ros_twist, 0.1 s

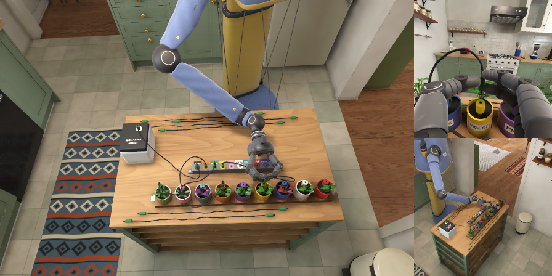R 931 -447 1042, 95 -32 -1, -32 -95 1, 3, tips 0 -16 159, 15 8 161, -15 12 161. Base. Camera 1235 -768 2071, -48 15 -87, 37 93 -4

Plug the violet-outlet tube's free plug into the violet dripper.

twist: {linear: {x: -0.001, y: -0.001, z: -0.015}, angular: {x: 0.00, y: 0.00, z: 0.00}}
gripper: {position: 0.000}
thumb: {thumb_x: 0.000, thumb_y: 0.010, thumb_z: -0.010}
index: {index_x: 0.000, index_y: 0.000, index_z: 0.000}
middle: {middle_x: 0.000, middle_y: -0.010, middle_z: -0.010}
cmd_vel: {linear: {x: 0.000, y: 0.000}, angular: {z: 0.00}}
